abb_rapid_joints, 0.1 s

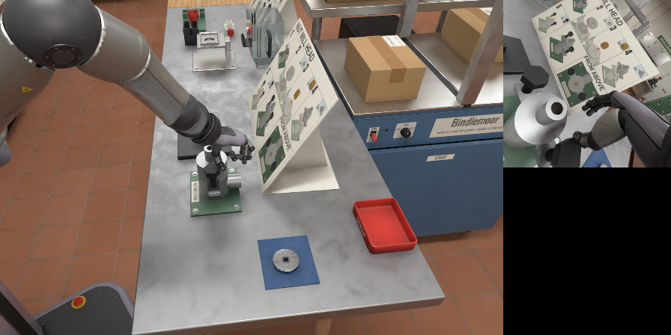R joints 143 31 7 119 49 26 -70, 501 -214 927, 1 -1 -100, 99 -13 1, 37, tips 8 19 104, 19 68 105, 5 68 105, -9 34 55. Torso joints 781. Base. Camera 171 -750 1491, 43 60 -68, 81 -59 -1
MoveAbsJ [143.1,31.0,7.3,119.3,49.4,26.1,-69.5], vmax, fine, tool0;
g_MoveTo 36.9;
Set_thumb [7.9,18.9,103.7];
Set_index [19.5,68.4,105.4];
Set_middle [5.1,68.3,105.2];
Set_ring [-8.5,33.7,55.2];
Set_torso [781.1];
Set_base [0.0,0.0,0.0];

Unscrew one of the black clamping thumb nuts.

MoveAbsJ [143.7,32.1,8.6,122.8,47.2,28.8,-67.8], vmax, fine, tool0;
g_MoveTo 42.5;
Set_thumb [17.1,12.8,104.7];
Set_index [19.5,68.9,105.4];
Set_middle [5.1,68.8,105.1];
Set_ring [-8.5,33.7,55.3];
Set_base [-0.1,0.2,0.0];
